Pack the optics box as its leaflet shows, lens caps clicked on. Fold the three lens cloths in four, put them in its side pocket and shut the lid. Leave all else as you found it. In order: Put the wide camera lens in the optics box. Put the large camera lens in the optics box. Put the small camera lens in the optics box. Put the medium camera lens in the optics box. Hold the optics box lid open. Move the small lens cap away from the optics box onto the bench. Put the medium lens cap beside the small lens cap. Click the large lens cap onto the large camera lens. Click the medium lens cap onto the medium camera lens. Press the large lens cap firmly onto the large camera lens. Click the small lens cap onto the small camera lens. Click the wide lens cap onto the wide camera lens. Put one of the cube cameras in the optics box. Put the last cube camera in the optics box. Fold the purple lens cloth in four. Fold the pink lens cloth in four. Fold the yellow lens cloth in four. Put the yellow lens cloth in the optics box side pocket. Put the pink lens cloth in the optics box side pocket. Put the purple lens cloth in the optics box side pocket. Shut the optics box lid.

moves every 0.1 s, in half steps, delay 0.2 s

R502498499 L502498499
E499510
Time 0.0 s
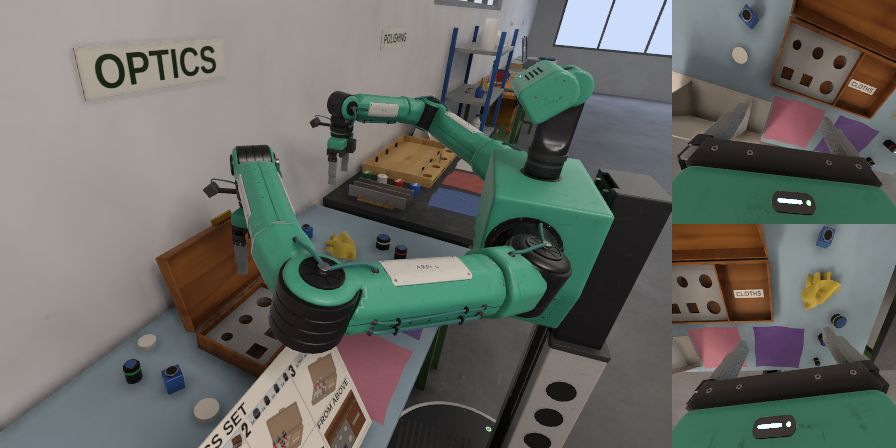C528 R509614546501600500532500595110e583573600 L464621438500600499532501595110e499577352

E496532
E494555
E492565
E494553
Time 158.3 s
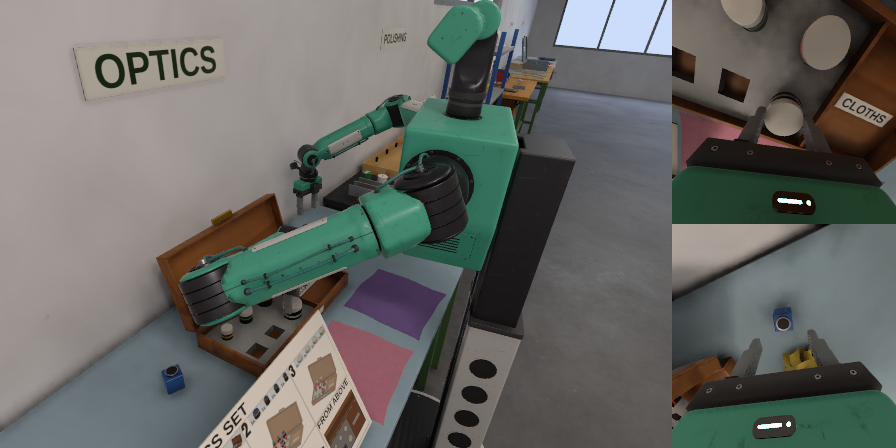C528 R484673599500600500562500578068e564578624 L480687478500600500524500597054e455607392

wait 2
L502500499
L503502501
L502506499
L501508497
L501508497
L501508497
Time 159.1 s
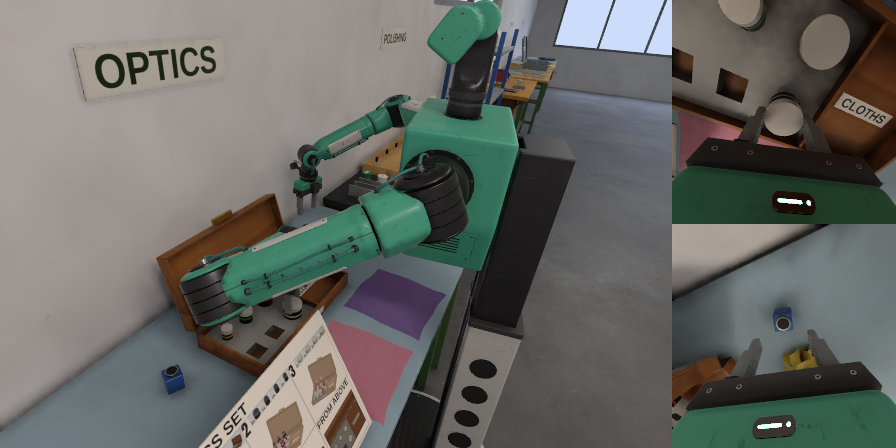C528 R484673599500600500562500578068e564578624 L480688479500600500524500597054e455607393

L501508497
hold
L501502497
hold
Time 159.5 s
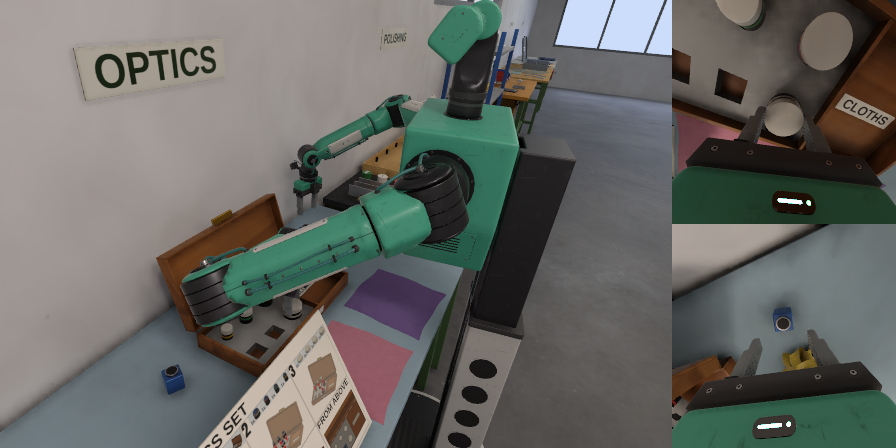C528 R484673599500600500562500578068e564578624 L480689479500600500524500597054e456608393

hold
L501502497500500500510
L501498497
L501482497
L501466497500500500460
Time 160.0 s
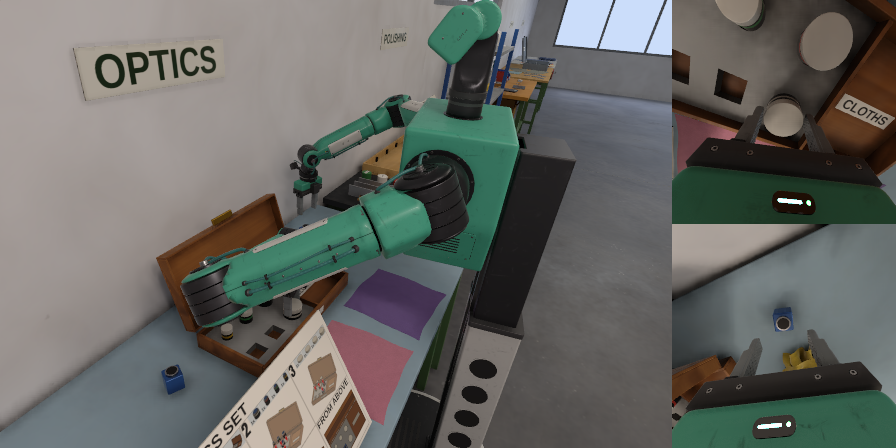C528 R484673599500600500562500578068e564578624 L480689479500600500524500597064e456608393

L501472497500500500460
L503490497500500500460
L503498497500500500470
hold
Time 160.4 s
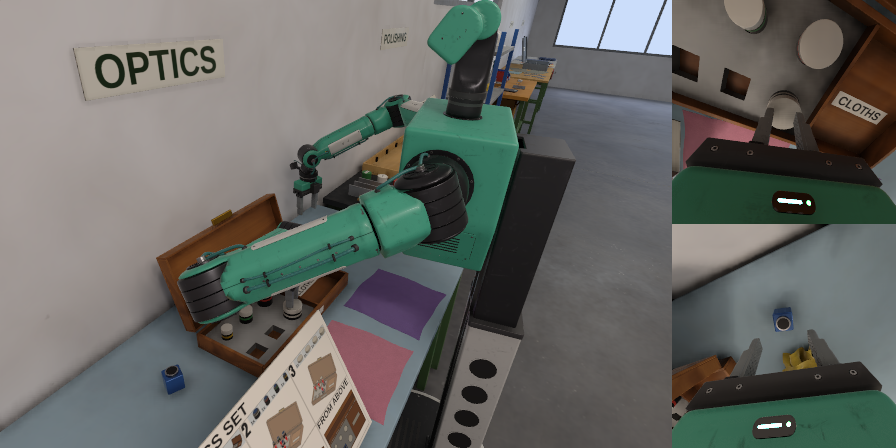C528 R484673599500600500562500578068e564578624 L480685479500600500524500597024e455606392

hold
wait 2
L501506496
L501514496
hold
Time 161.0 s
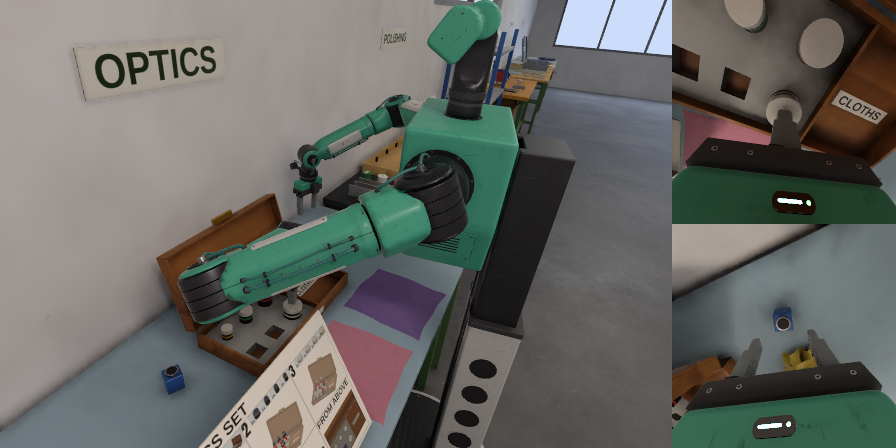C528 R484673599500600500562500578068e564578624 L480685479500600500524500597000e455606392

L501502497
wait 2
L501516497
L501528497
L501528497
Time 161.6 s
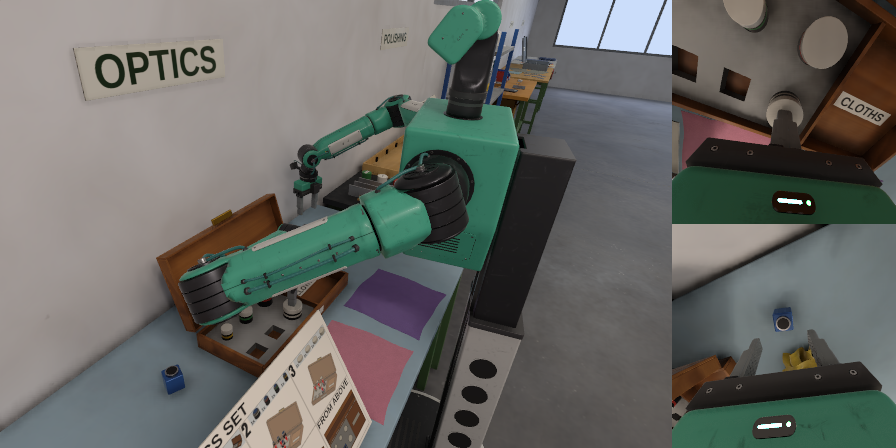C528 R484673599500600500562500578068e564578624 L480686478500600500524500597000e455606392

hold
hold
hold
hold
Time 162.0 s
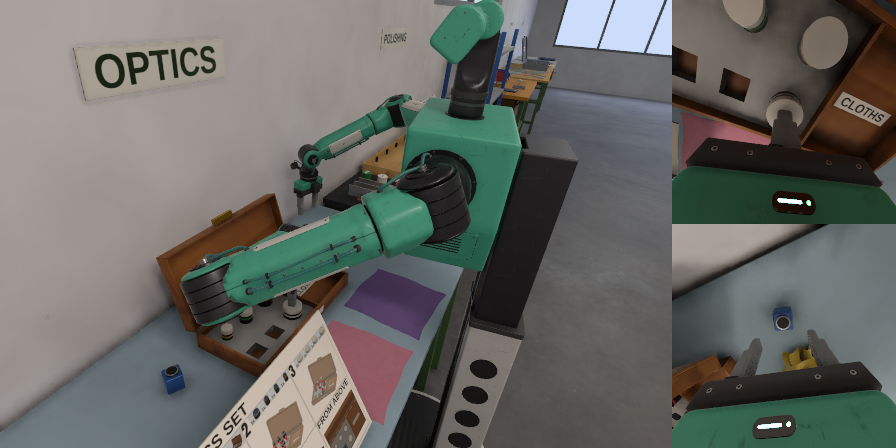C528 R484672599500600500562500578068e564578624 L480686478499600500524500597000e455607392

L501518497
L501508497
L502498499
L502490499500500500540
L502488499502500499540
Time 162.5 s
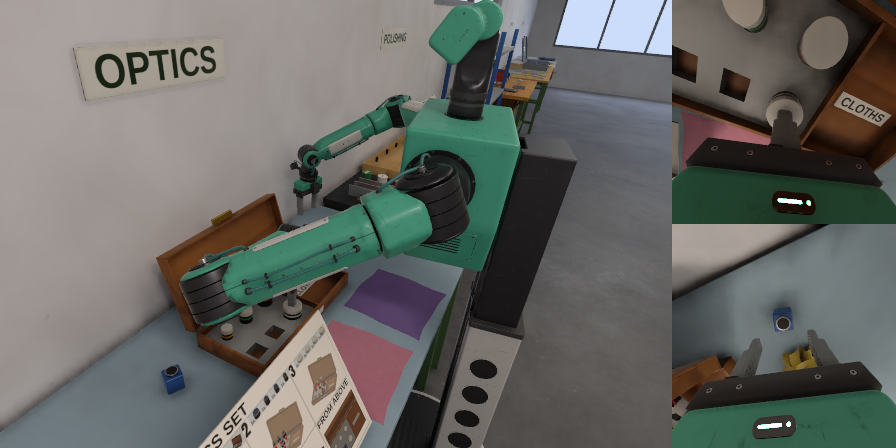C528 R484673599500600500562500578068e564578624 L480686478500600500524500597000e455607392

L503492497502500499540
L503498497500500500540
L501500497500500500526
hold
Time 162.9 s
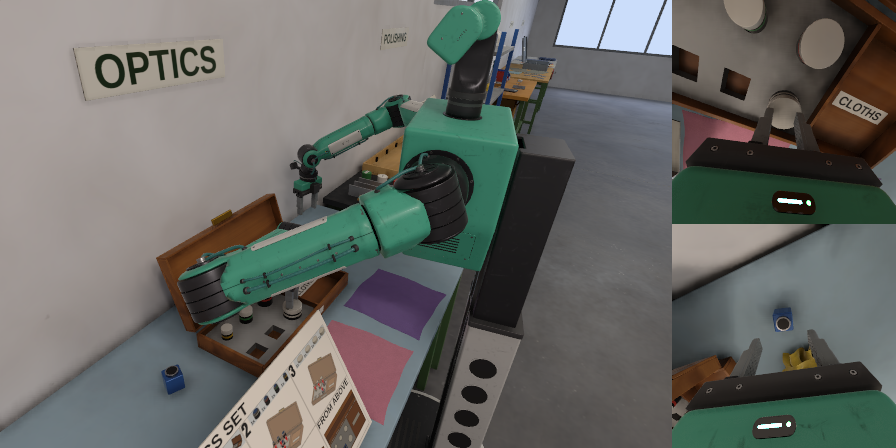C528 R484672599500600500562500578068e564578624 L480685478500600500524500597040e455606392

L501500497
L501512497
L501522497
L502516499
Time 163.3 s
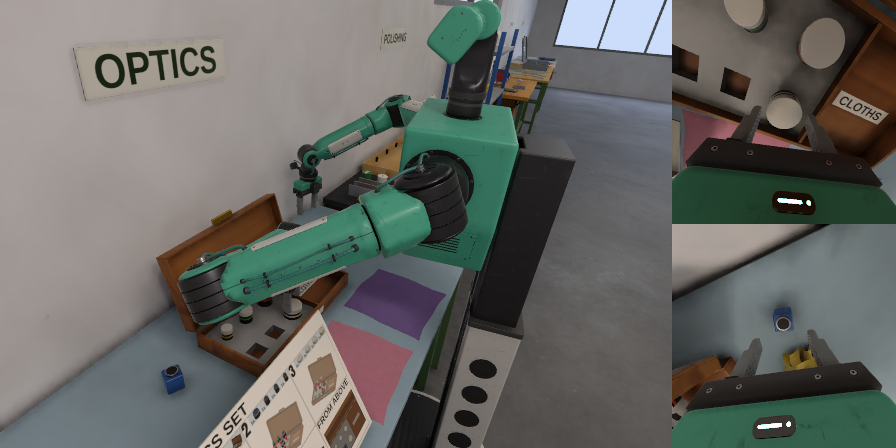C528 R483673599500600500562500578068e564578624 L480685478500600500524500597066e455606392

hold
hold
L501498497501500502460
L501498497501500502460
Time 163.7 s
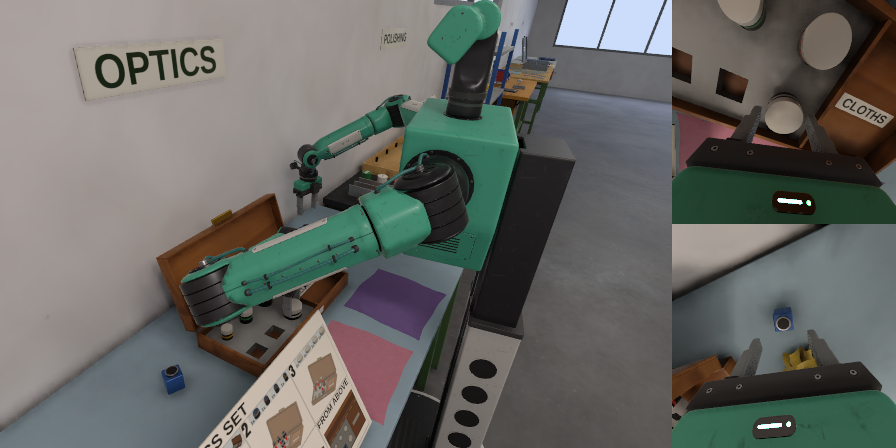C528 R483673599500600500562500578068e564578624 L480688478501600500524500597066e456608393

L501500497500500500460
L499500498500500500490
L501500497500500500490
L501500497500500500490
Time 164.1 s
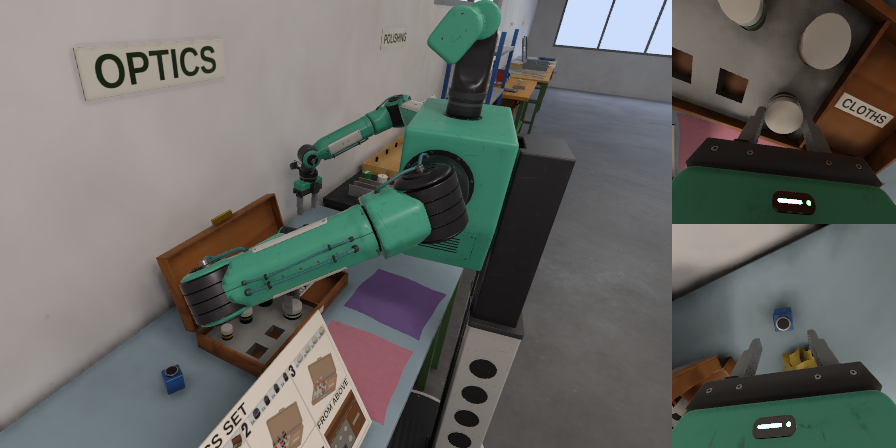C528 R484673599500600500562500578068e564578624 L480688478500600500524500597054e456608393

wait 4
L501492497
L501486497
hold
hold
L501496497
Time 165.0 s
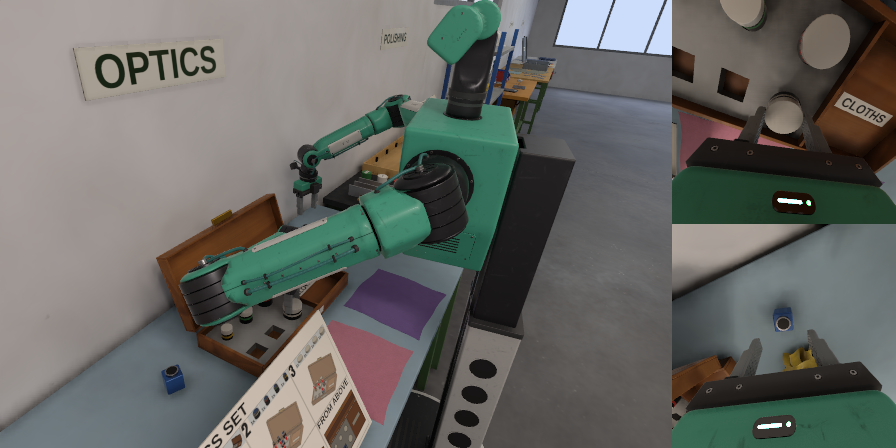C528 R483673599500600500562500578068e564578624 L480687478500600500524500597054e455607392

hold
hold
hold
hold
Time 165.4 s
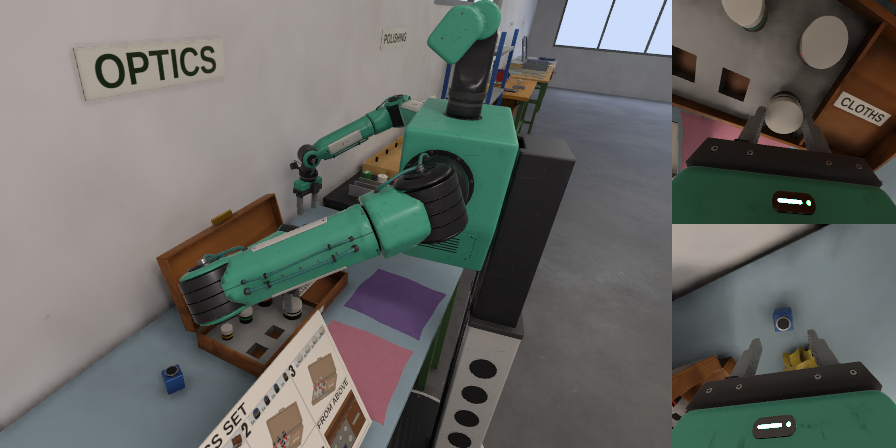C528 R483673599500600500562500578068e564578624 L480687478500600500524500597054e455607392

L501504497
L501510497
L502508499
L502502499500500500512
L501500497
hold
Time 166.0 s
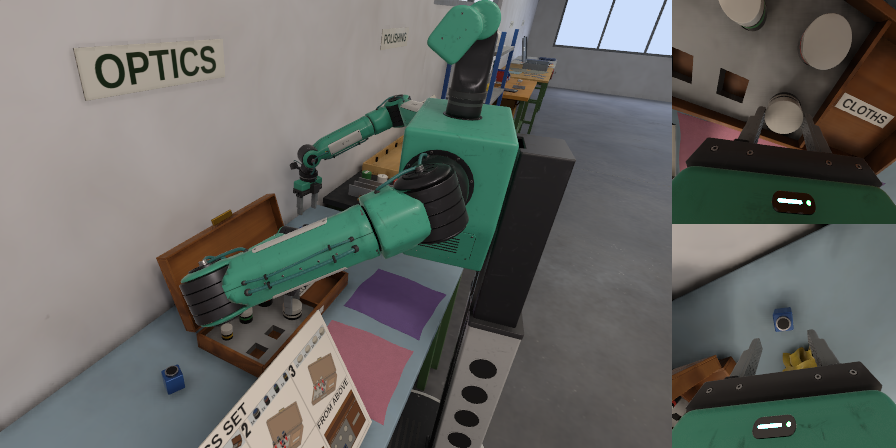C528 R484673599500600500562500578068e564578624 L480688478500600500524500597054e456608393

hold
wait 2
L494472489
L486448477500498500500
L474452460500490500500
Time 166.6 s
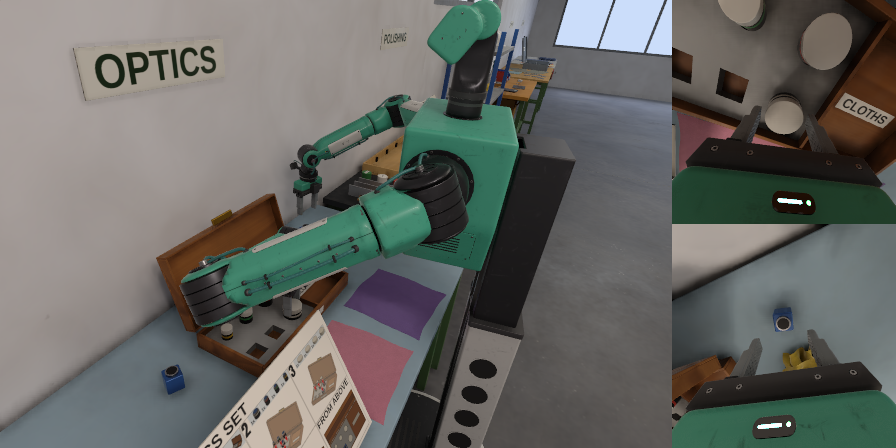C528 R484673599500600500562500578068e564578624 L480688478500600500524500597066e456608393

L465466447500482500500
L455476437500478500500
R501500497 L451486430500476500500
R501514497501504502500 L448488427500476500500
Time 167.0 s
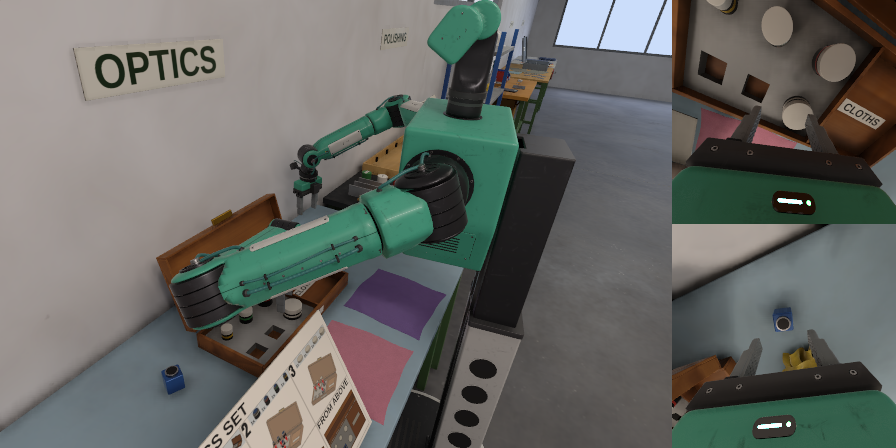C528 R484673599500600500562500578068e564578624 L474679471500600500516500599066e455601383

R501530497500504500497 L448488429500478500500
R501538497500504500500 L445488432500478500500
R499538498500504500500 L444490435500478500500
R500536500502504499500 L441492438500476500500e520474453
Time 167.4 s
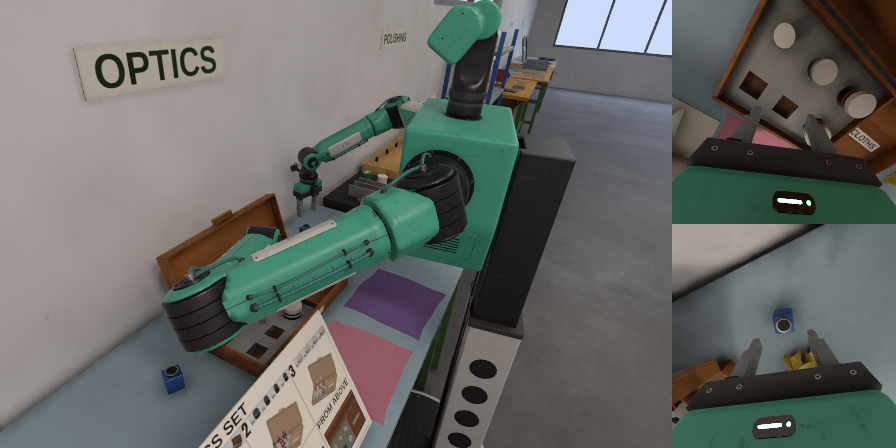C528 R483676599500600500563500577065e563579624 L463676455500600500499500600066e460596366

R501536497500504500500 L436496444501474502500
R501534497501504502500 L433498447500474500500
R501532497 L433498451500474500500
R500530500 L433498451498474501500
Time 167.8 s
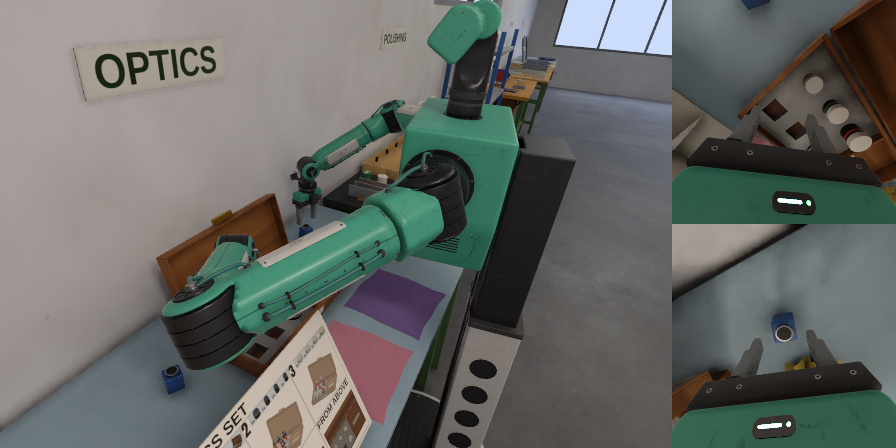C528 R483685599500600500566500575065e560583623 L449675442500600500480500598066e465590355

R502530499 L433498451498474501500
R502530499 L431498452501474502500
R502528499 L433500451501474502500
R503516497 L438506454500474500500
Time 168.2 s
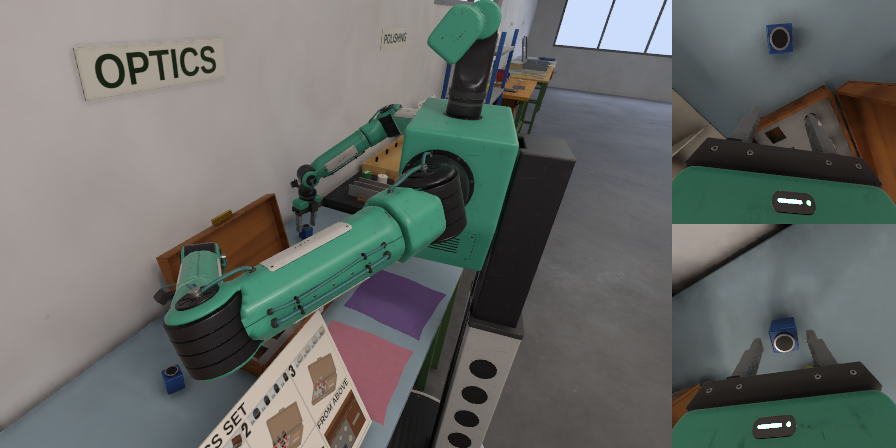C528 R483692599500600500566500575065e558586621 L434675431501600500461501592066e468588350

L444514460500476500500
L457532466501486502500
R503498501 L468542473
L482528485
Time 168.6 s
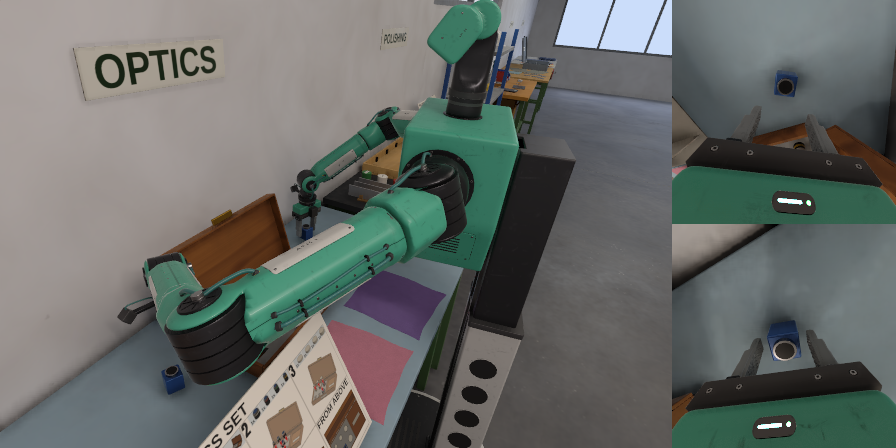C528 R483696598500600500566500575065e557588621 L420677421501600500444500583066e469588349

L496508495
L504500501500500500500
R502498499 L504498501
hold
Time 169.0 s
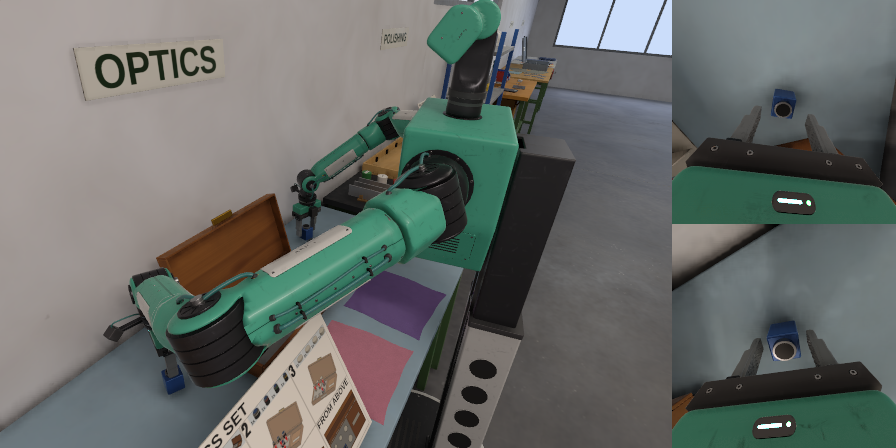C528 R483696599500600500566500575065e557588621 L415683417500600500442500582066e468591350

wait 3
R503500501 L503496501
hold
L503498501
hold
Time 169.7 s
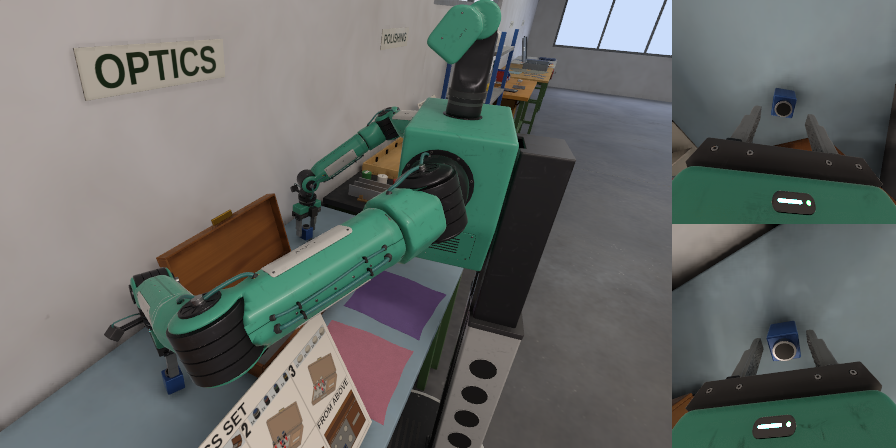C528 R483696599500600500566500575065e557588621 L415683417500600500442500582066e468591350

hold
R502494499 L502534499e489510518
R502492499500500500460 L504568499
R500494500500500500460 L504560499
R500498500500500500460 L502536499
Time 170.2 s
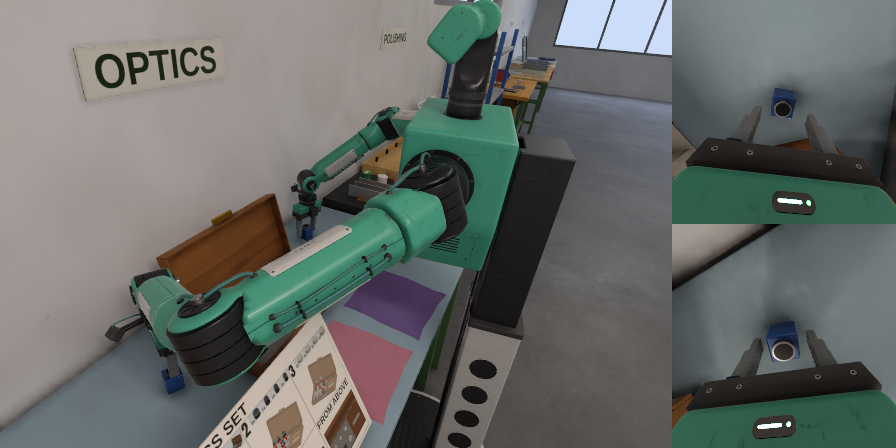C528 R483696599500600500566500575065e557588621 L415686418500600500442500582066e468591351

R502498499 L502516499
hold
L502498499
R502498499500500500460 L502498499500498500460
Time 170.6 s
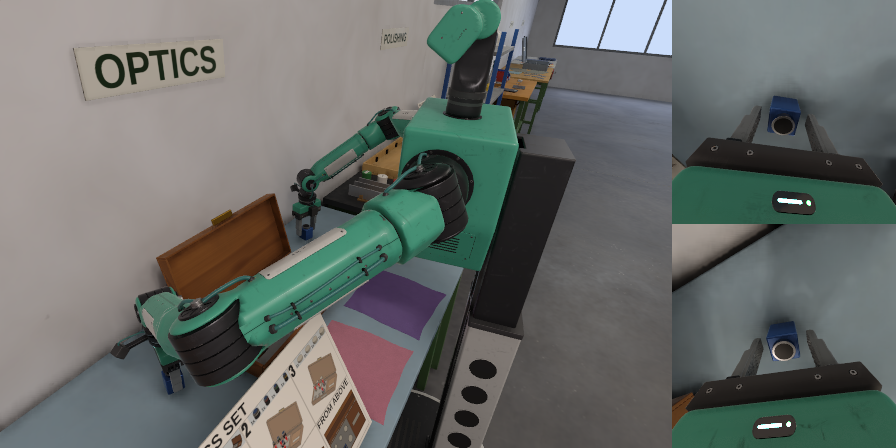C528 R483696599500600500566500575065e557588621 L416696418500600500442500582066e467596354

R502498499500500500490 L502498499500498500460
R502498499500500500490 L502498499500500500460
R502498499500500500490 L502498499500500500460
L502498499500500500490
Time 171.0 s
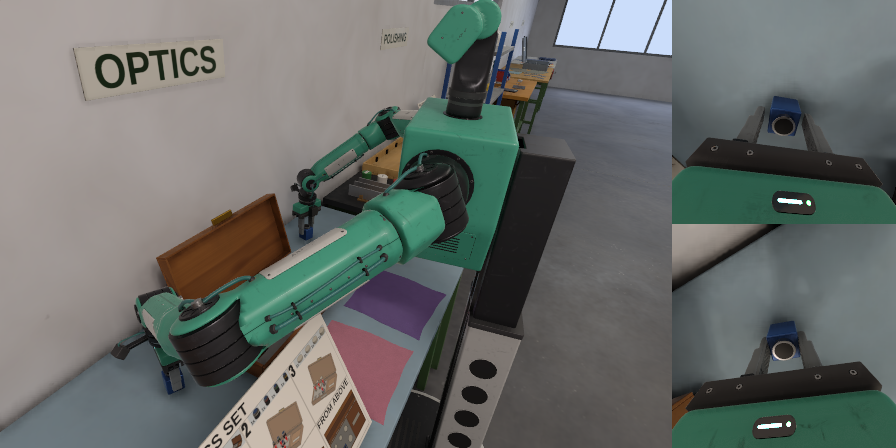C528 R483696599500600500566500575039e557588621 L416696418500600500442500581045e467596354

L502498499500500500490
L502498499500500500490
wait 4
R503468497
R506440494
R513430487
R518432479e516468509
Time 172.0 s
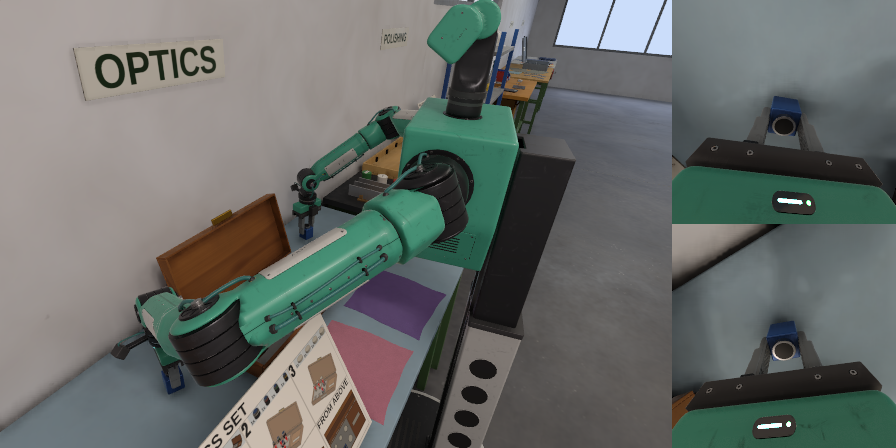C528 R483693599500600500567500575039e558587621 L416696418501600500442500581039e467596354

R521438469
R524448460500498500500
R530464445500494500500
R532476432500490500500
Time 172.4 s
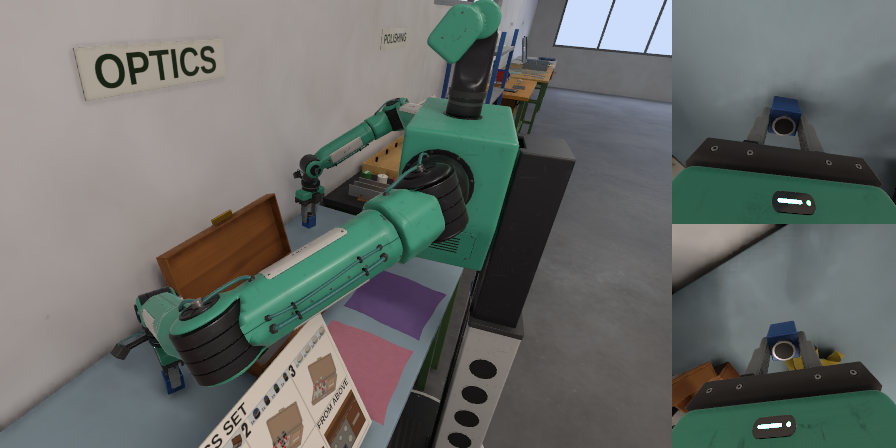C528 R486679594500600500566500575039e563580624 L416696418501600500442500581039e467596354

R534486421500488500500
R536494414500488500500
R537498411499488498500
R537498411497488499500 L502494499
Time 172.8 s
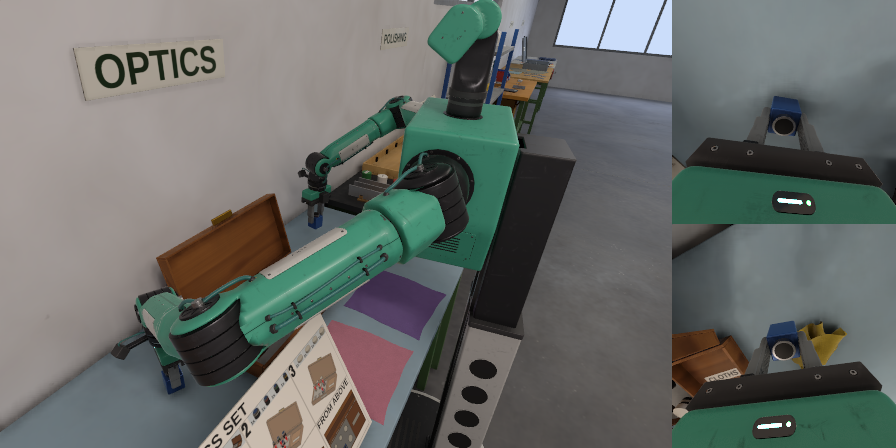C528 R493673580499600501561500579039e565579624 L416696418501600500442500581039e467596354

R537498411498486501500e467510490 L504470499
R537498411500486500500e455510486 L505444496
R531496411500488500500 L510434492500494500500
R520498411500490500500 L518440490500490500500
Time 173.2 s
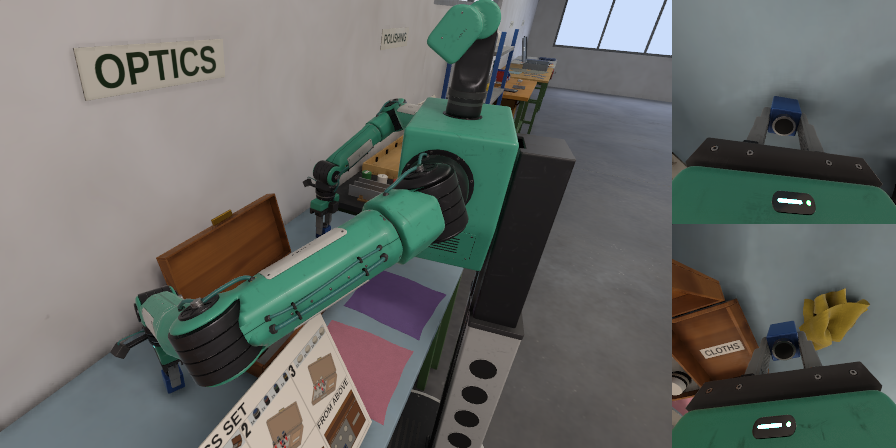C528 R501673561500600500553500585039e560581623 L416693418500600500442500581039e467594353

R501498409500494500500 L521448487500488500500
R485498408 L523456481500486500500
R473500408 L526468478500482500500
R464500407498498501500e407524439 L531480473500478500500
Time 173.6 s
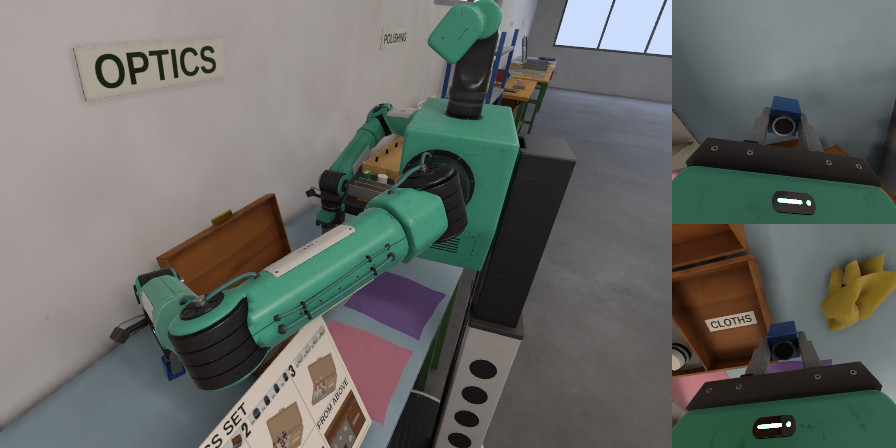C528 R505673541500600501547500588039e547586617 L419680415500600500437500577039e470589347

R462500407e410518434 L535490467500476500500
R460498408 L537494466500476500500
R462500407 L537496466499476498500
R462500407 L537496466499476498500
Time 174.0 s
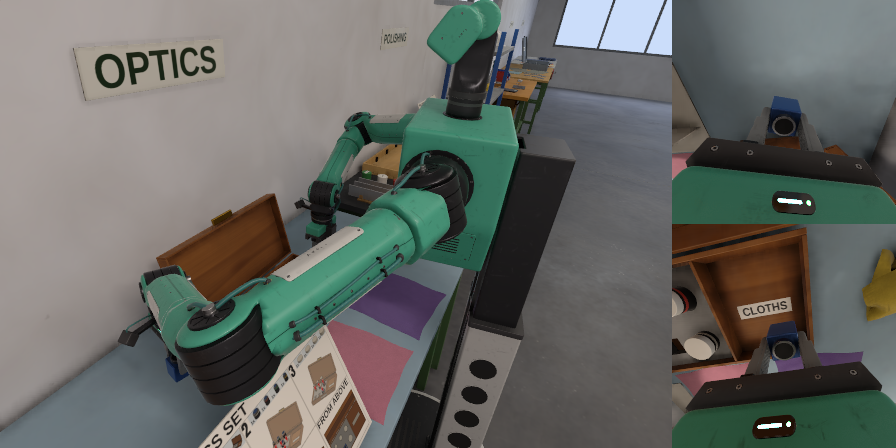C528 R497673520500600500546500589039e527592604 L425676409500600500425500566039e476585339

R461500410 L537496466500476500500
R461498412 L534496469500478500500
R463498409 L521496482500486500500
R463500409
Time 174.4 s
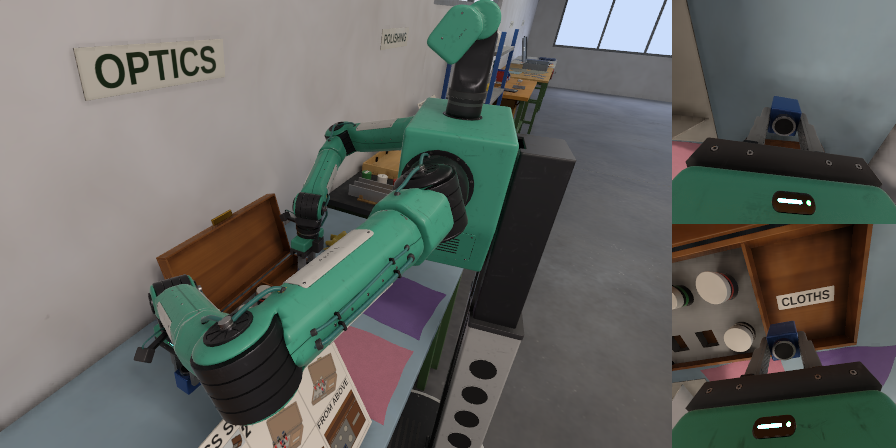C528 R488674500500600500546500589039e511597587 L433675402500600500414500551039e483583332

R461500410
R461500412
R465506415
R470514426
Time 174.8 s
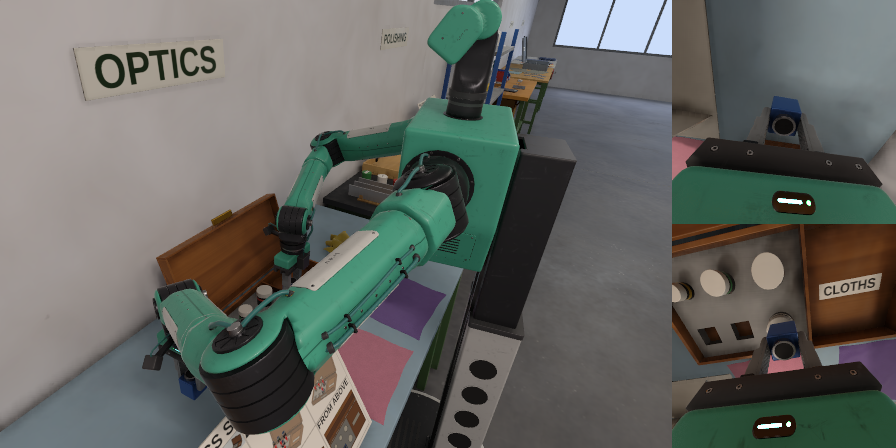C528 R479674479500600500546500589039e500600567 L435675399500600500411500546039e485582330

R476524443
R485532463
R494536481
R497536492
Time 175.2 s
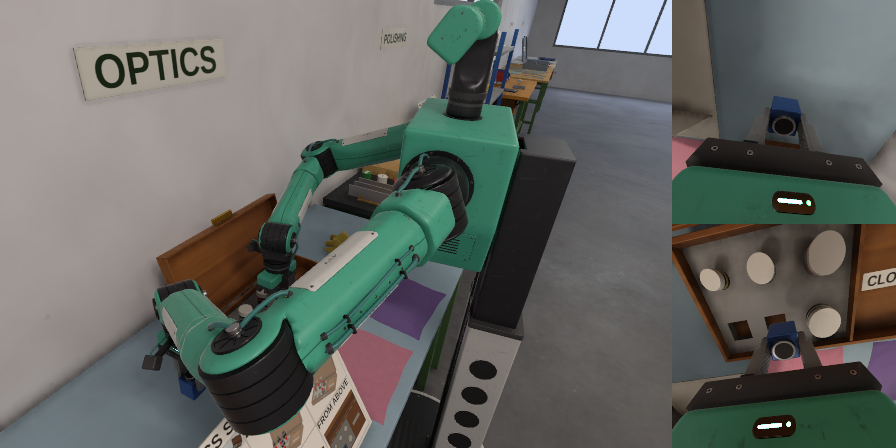C528 R472678462500600500546500589039e495603550 L435675399500600500411500546039e485582330

R499532498
R502526499
R504514501
hold
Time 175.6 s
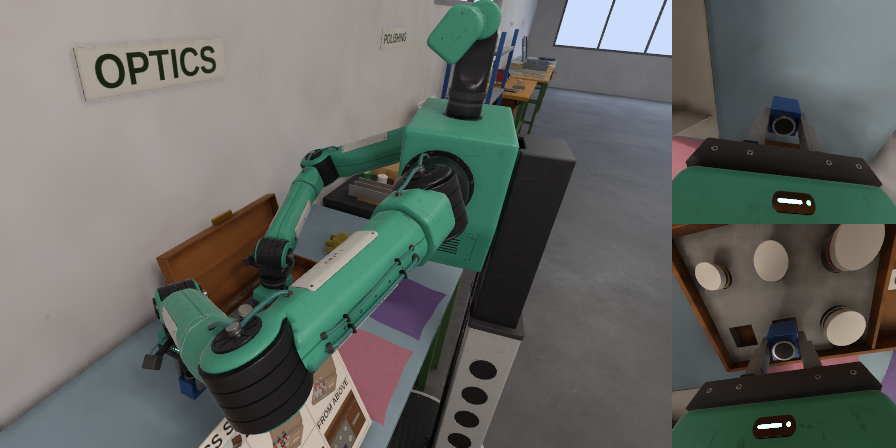C528 R470686459500600500546500589039e496607546 L435675399500600500411500546039e485582330

hold
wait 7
R503498503
hold
hold
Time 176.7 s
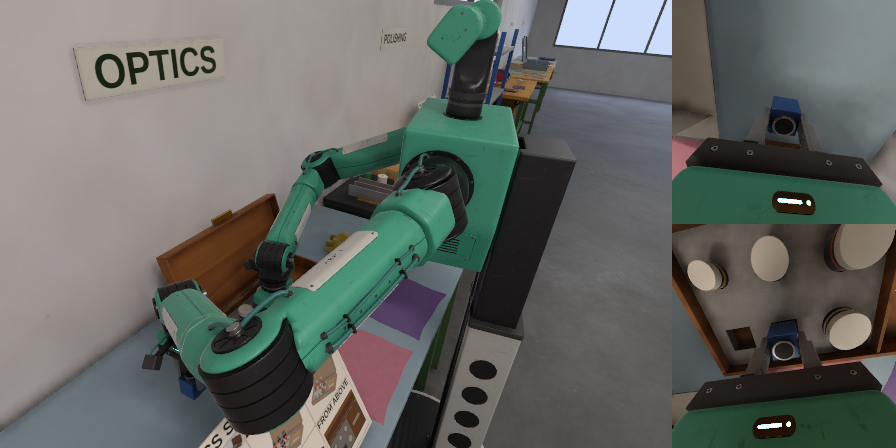C528 R470688459500600500546500589039e496608545 L435675399500600500411500546039e485582330

hold
R503498503500502500500
R504500507
hold
R505500502
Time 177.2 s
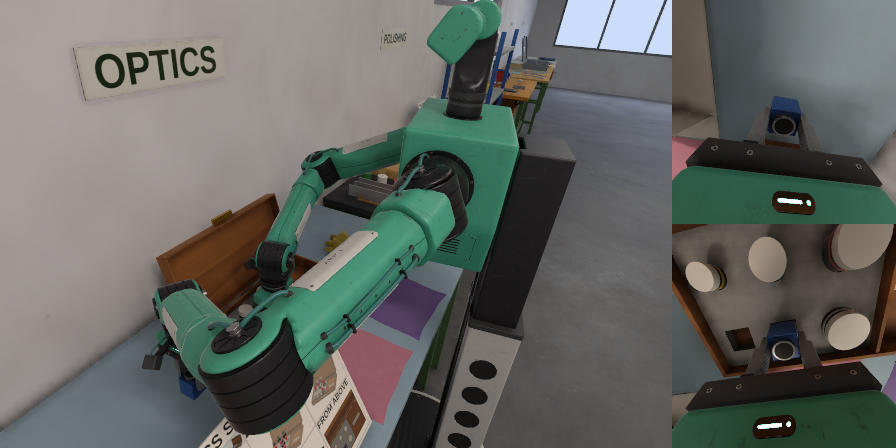C528 R470688460500600500547500588039e496608546 L435675399500600500411500546039e485582330

R504504501
R503508501
hold
hold
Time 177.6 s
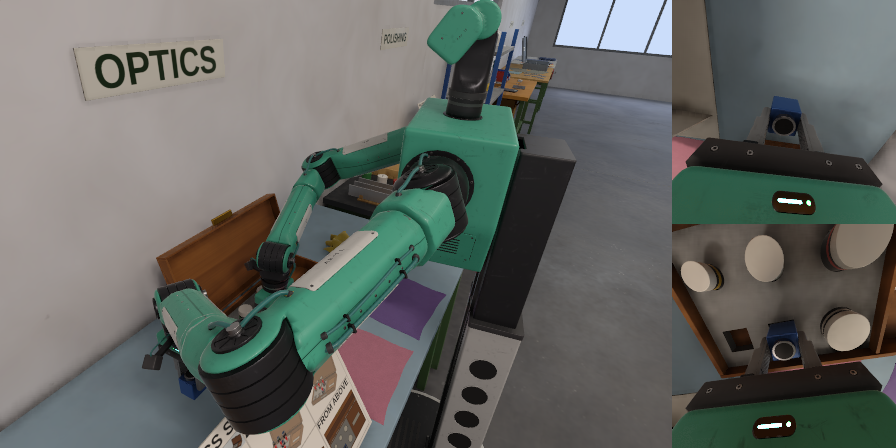C528 R471689460500600500547500588039e496609546 L435675399500600500411500546039e485582330

hold
R501506502
R501512502
R503514501
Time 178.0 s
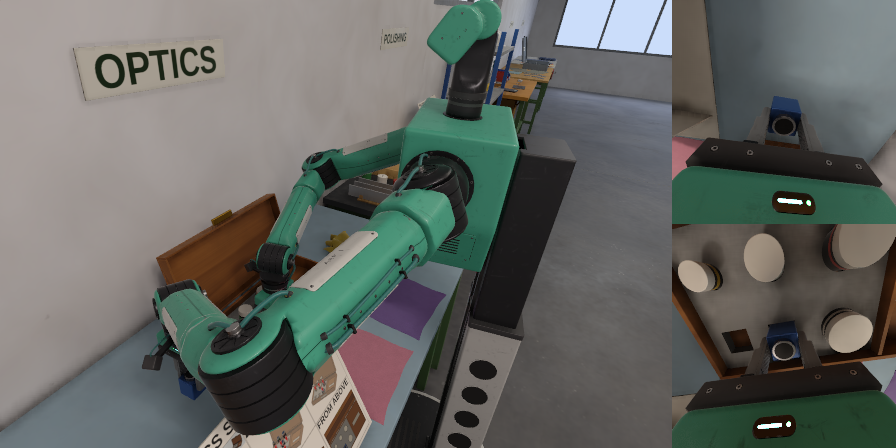C528 R471690460500600500547500588039e497609546 L435675399500600500411500546039e485582330

R503512501
R503508501
hold
hold
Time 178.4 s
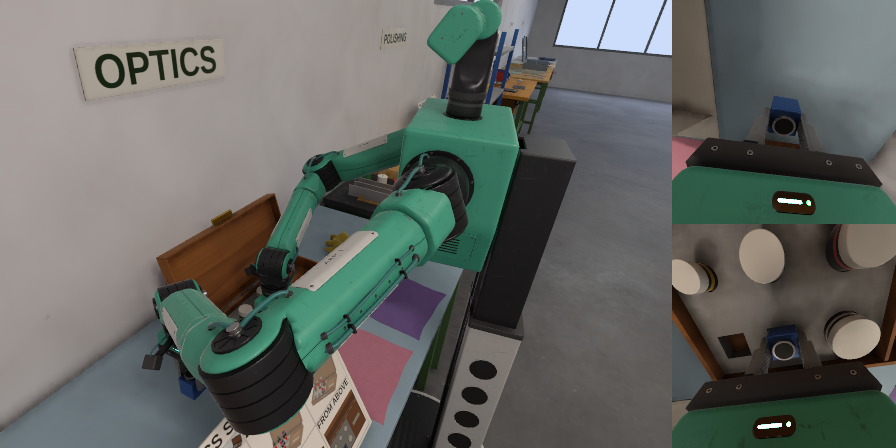C528 R471694460500600500547500588039e497611545 L435675399500600500411500546039e485582330

R503500501500500500511
hold
hold
hold
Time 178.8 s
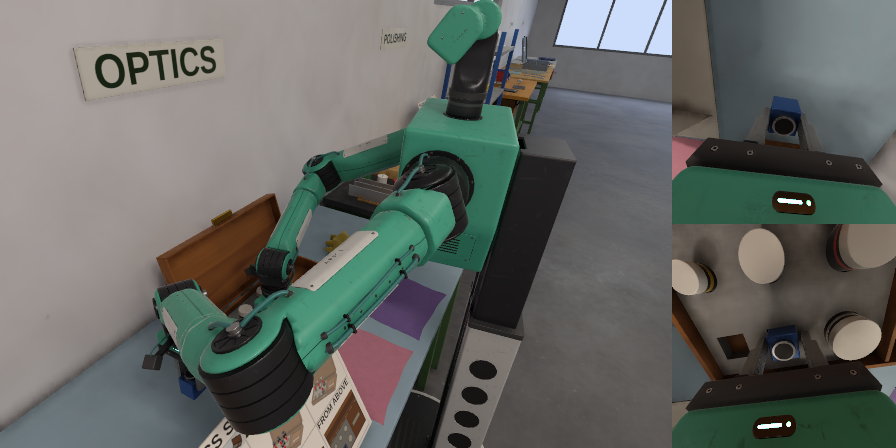C528 R471694460500600500547500588050e497611545 L435675399500600500411500546039e485582330

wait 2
R506462506
R508426512
R511414526
R516424541
R522440558
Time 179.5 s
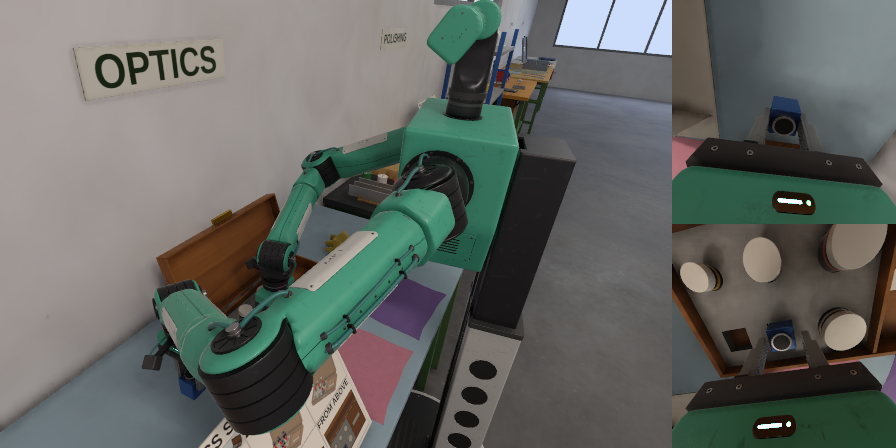C528 R471686461500600500547500588050e496607548 L435675399500600500411500546039e485582330

R527458573
R530474583
R532482586
R532486588
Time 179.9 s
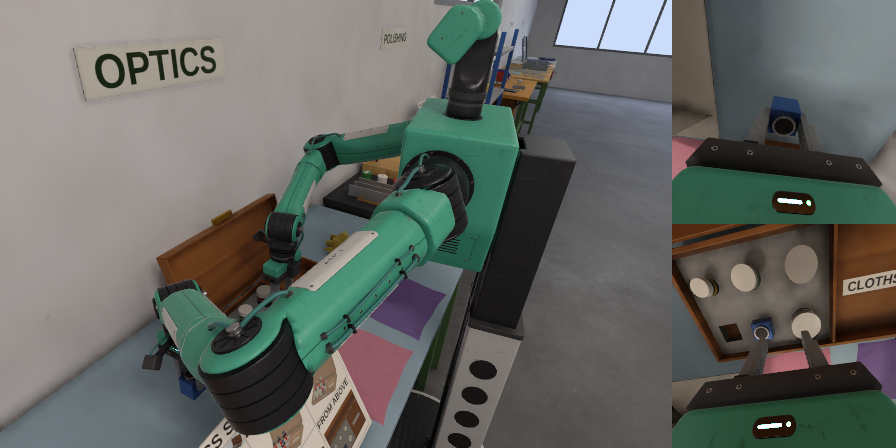C528 R475673473499600500547500588050e497599562 L435675399500600500411500546039e485582330

R532488588 L506498504
R532488588 L523498530
R532488588 L538500557
R532488588 L545500569498500501500
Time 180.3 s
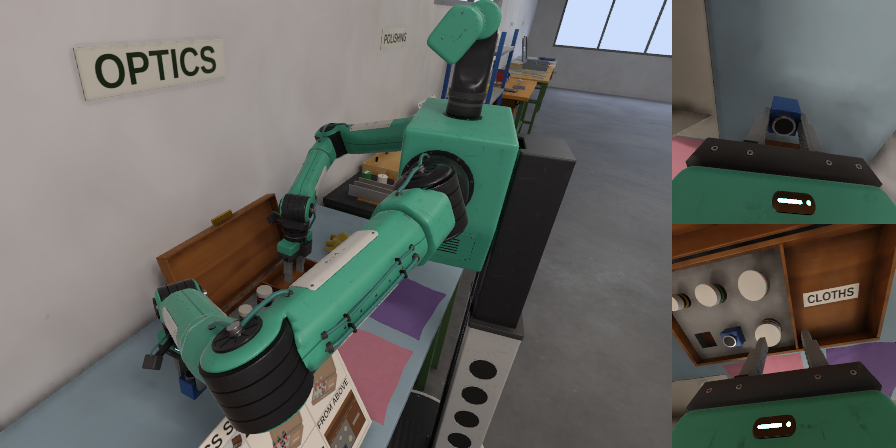C528 R482669493499600500547500588050e505594580 L435675400500600500411500546039e485582330

R532488588 L545500571e469518532
R532488588 L545500569e467516534
R532488586 L545500569e468520536
R532486586 L547500569e467522541
